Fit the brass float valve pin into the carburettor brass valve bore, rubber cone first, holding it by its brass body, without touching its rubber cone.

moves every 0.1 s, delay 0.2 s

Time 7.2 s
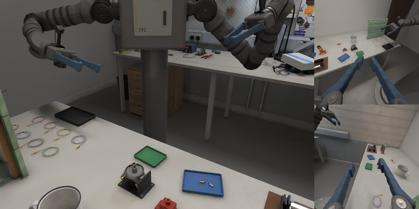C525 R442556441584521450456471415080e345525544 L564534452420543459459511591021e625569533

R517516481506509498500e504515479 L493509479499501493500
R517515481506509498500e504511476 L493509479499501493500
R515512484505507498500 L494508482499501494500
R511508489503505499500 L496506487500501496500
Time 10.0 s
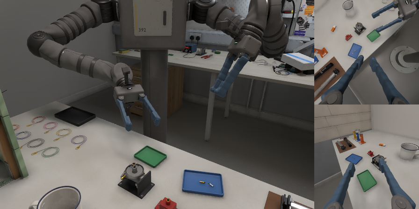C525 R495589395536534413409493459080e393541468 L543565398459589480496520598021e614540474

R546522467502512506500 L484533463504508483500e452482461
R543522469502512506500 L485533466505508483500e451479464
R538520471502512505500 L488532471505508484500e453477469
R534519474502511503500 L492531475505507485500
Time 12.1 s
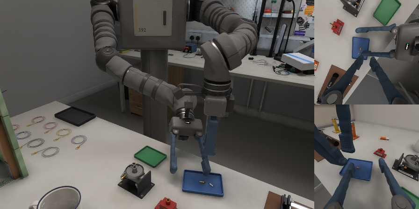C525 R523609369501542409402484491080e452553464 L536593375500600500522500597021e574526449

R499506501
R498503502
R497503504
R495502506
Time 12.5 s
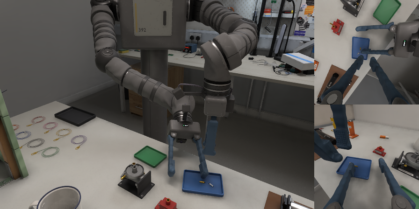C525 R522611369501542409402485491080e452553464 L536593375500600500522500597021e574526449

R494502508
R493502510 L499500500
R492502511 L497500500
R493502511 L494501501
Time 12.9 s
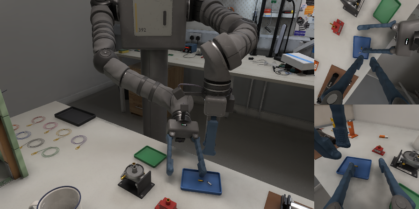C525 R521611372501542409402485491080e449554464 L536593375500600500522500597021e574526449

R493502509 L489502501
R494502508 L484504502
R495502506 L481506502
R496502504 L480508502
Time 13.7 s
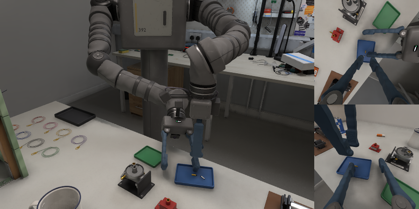C525 R517611377501542409402485491080e443556464 L526597376500600500523500597021e566528449

R508492495500513500500 L489516501
R507494494500515500500 L493514501
R507497495500514500500 L496511501
R506499497500511500500 L498507500
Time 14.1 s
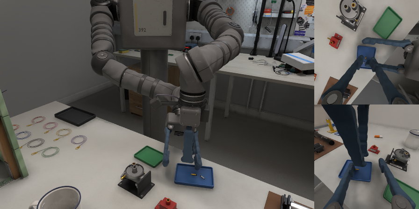C525 R519608375491542410401484503080e454556466 L522602376500600500522500597021e562530449

R503500499500507500500 L499504500
hold
hold
hold
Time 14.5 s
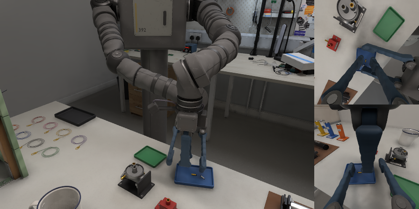C525 R521607374480543412402485515080e463555469 L521605376500600500523500597021e561531449

R495501500 L501502500500500500489
R490502501 L502505500
R488504501 L503508499
R492506501 L504510499
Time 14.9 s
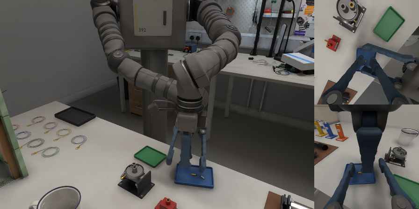C525 R519607374479543412402485515080e462556468 L521606376500600500523500597016e561532449

R496507501 L504511499
R498507500 L504512499
R500505499 L503512499
R502502499 L503511499
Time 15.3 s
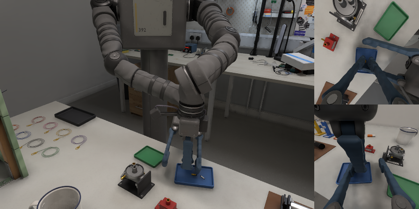C525 R517610374479542412402485515080e460557469 L522609376500600500522500597010e561533450

R503502500 L502509499
R504502500 L502506500
L501503500
hold
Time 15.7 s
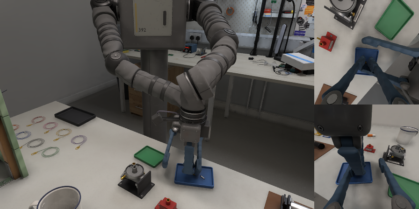C525 R518610374480542412402485515080e461557469 L523613376500600500523500597010e560535450

hold
hold
L501504500500501500500
L503508499500502500500
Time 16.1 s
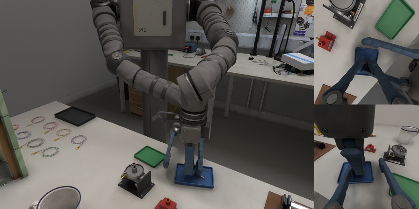C525 R518610374480542412402485515080e462557469 L523613376500600500523500597010e560535450

L503509500
L502507500
R500501500500500501500 L501505500
L501504499
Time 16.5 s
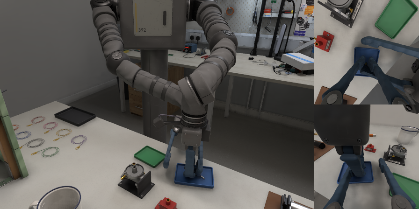C525 R518610374480542412402485515080e461557469 L524616376500600500524500597010e559536450

L500503499
hold
hold
L500502500500500500495
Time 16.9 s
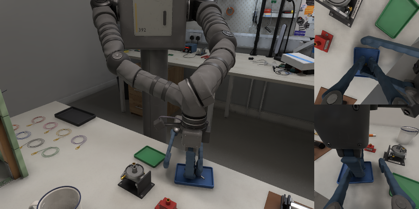C525 R518610374479542412402484515080e462557469 L524616376500600500524500597010e559536450

L500502500500500500495
L500502500500500500495
hold
L500501500500500500494
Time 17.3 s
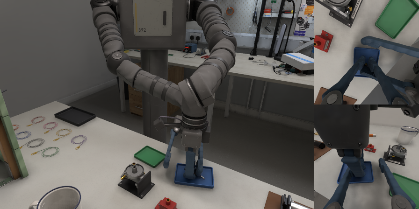C525 R518610374479542412402484515080e462557469 L524616376500600500524500597004e558536450

R499501500
hold
hold
R499500500
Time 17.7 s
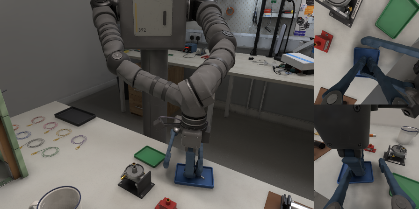C525 R518610374479542412402485515080e462557469 L524616376500600500524500597003e558536450

R500497500
R501494500
R504489500e501494496 L501499500
R508486502 L500497500
R511484507 L500492500
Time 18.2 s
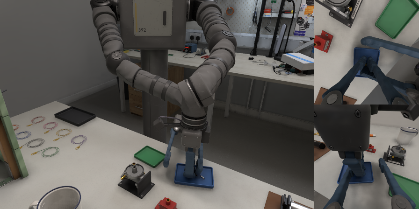C525 R519608374479542412402484515080e461556469 L524616376500600500524500597003e559536450

R511483513 L499488500
R510484518 L499485500
R509486519 L498485501
R507490516 L499488500
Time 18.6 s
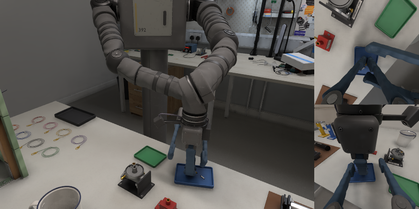C525 R523602378479542412402484515080e461556468 L524613376500600500524500597003e560535450

R504493512 L499492500
L500496500
R501499503 L500498500
hold
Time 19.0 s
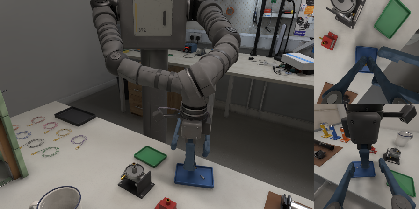C525 R524600383479542412402484515080e461557469 L524610376500600500524500597003e561533450

hold
hold
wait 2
Le502490497
Le503483496
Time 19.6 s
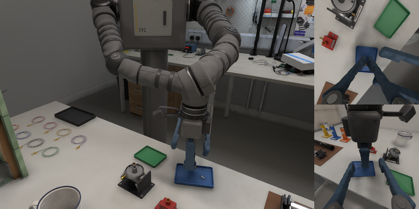C525 R524600383479542412402484515080e461557469 L524609376500600500524500597003e561533449

Le502479495
Le501480496
Le499480496
Le497481496
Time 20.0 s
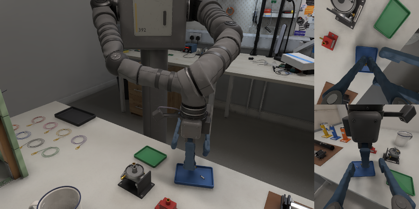C525 R524600383479542412402484515080e461557469 L524609376500600500524500597003e562527448

Le496481497
Le494481497
Le493481498
Le491482498
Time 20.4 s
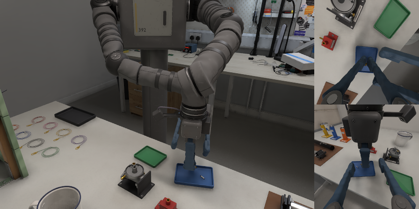C525 R524600383479542412402484515080e461557469 L524609376500600500524500597003e560520447

Le490483498
L500500501e488483499
Le487484499
R500500503500499500500 L499498500501500502500
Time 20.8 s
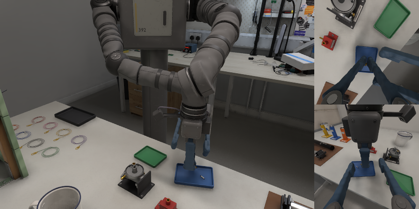C525 R524600383479542412402484515080e461557469 L524609376500600500524500597003e557513446

R500499507 L499496500502500506500
R497499515500497500500 L498493500503498511500
R493498522500496500500 L496490500503495516500
R482497527500495500500 L490485500504492520500
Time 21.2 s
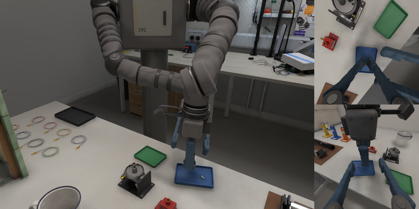C525 R524599386481542411402484514080e459559469 L523608376494600502524500597003e557511446

R471496529500494500500e450514501 L486482499504490522500
R462496528500494500500e442511501 L482481498503487524500
R457496525500494500500 L478481497502485524500
R455497522500494500500 L476483497501483525500
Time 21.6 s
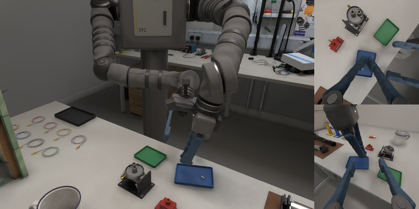C525 R516598396488542410401485506080e442564470 L519602376469595504512500599003e567512447

R453497519500494501500 L475484497500482525500
R452497517500494501500 L474486496499480525500
R452497516500494500500 L474486495497478525500
R451497514500494500500e440484508 L473488495496477523500
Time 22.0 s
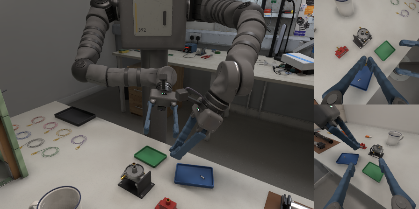C525 R499597403495542410401484498080e420564471 L510597374442581494490500599003e580514449

R451498513500494500500e440480510 L474488494494476522500
R451498512500494500500e442476512 L474490494493475519500
R451498512500494500500 L474491494493473516500
R454498510500494500500 L472492495493473513500
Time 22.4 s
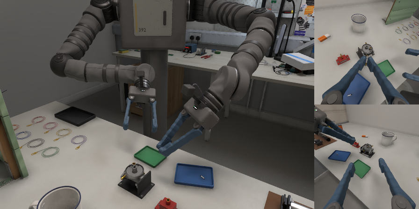C525 R482596408502542409402485490080e398558475 L501593372428563470461500592003e592519454

R458498509500494500500 L471493496494472511500
R465499507500495500500 L474495496494471509500
R472500506500496501500 L480497493494470507500e442461483
R480500504500497501500 L486500492494470504500e451486488
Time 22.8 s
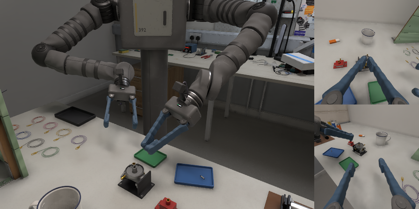C525 R466595412509542410403485483080e380549482 L490590371435549443433497574003e585509451

R487500502500497500500 L488503494494471502500e464512492
R492500501 L489505497494475501500e475528495
L492507498495479501500e483537498
L495506498496485501500e490535500
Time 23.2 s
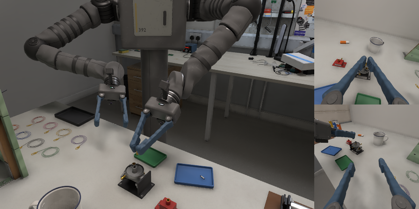C525 R461595413512542410403484479080e374545486 L485590368456541420412498547003e571509447

L498505499496490501500e496529502
Le499518502
hold
hold
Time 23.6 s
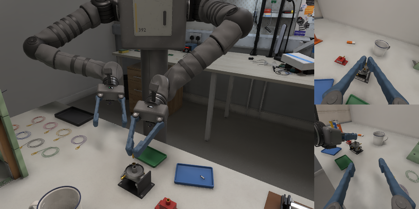C525 R460595413513542410403484479080e373545486 L484592368468537413406498534003e568519447

L500505500504500497500
L500509501508500495500
L499510501508500495500
L499509501
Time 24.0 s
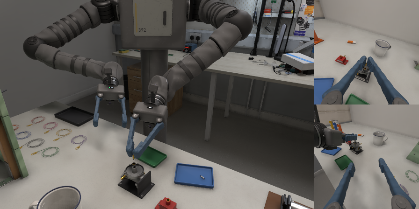C525 R460595413513542410403484479080e373545486 L484594368470541414406500533003e567518447

L499507500
L500505499
L500504500
L500504500
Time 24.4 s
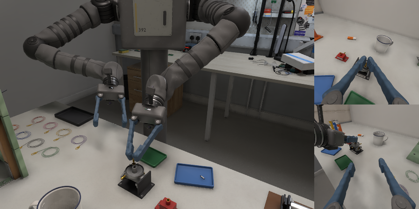C525 R460595413513542410403484479080e373545486 L483596368471545416406501533003e565517447

L500504500
L500503500
L500503500
L500503500
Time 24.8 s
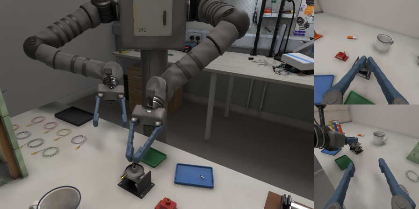C525 R461595413513542410403484479080e373545486 L483598368471545416406501533003e565518447

L500503500
hold
hold
hold
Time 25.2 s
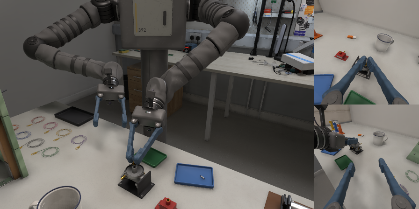C525 R460595413513542410403484479080e373545486 L484598368471545416406501533003e565519447

L500499500500500500510
L500499500500500500509
hold
hold
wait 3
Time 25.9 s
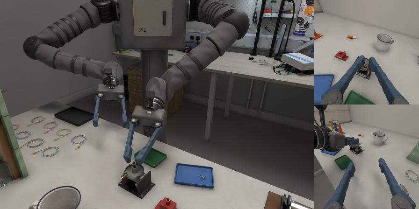C525 R460595413513542410403484479080e373545486 L483598368471545416406501533015e565519447

L501498500
L501494501
L502489504
L502484508500500500540
L505479515500500500540
L507476521500500500540
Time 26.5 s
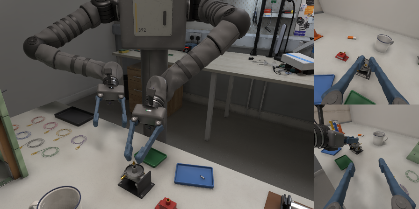C525 R460595413513542410403484479080e373545486 L484596369471545416406501533015e567516447

L509475526500500500540
L509476528500500500540e517481503
L509481526500500500534
L507486521
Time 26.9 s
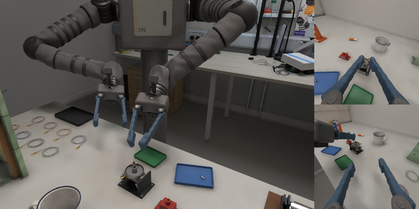C525 R460595413513542410403484479080e373545486 L487587377471545416406501533039e574510448

L504493513
hold
hold
L501500500
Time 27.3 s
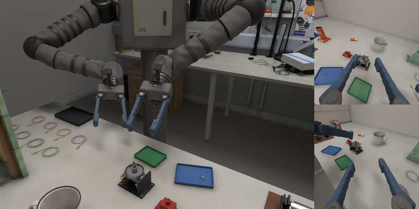C525 R460595413513542410403484479080e373545486 L489582384471545416406501533058e577507448

hold
hold
hold
hold
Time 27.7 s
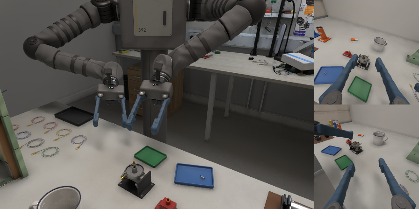C525 R460595413513542410403484479080e373545486 L489582384471545416406501533060e577507448

hold
hold
hold
hold
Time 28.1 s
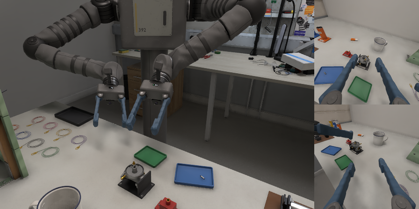C525 R460595413513542410403484479080e373545486 L489582384471545416406501533060e577507448

done
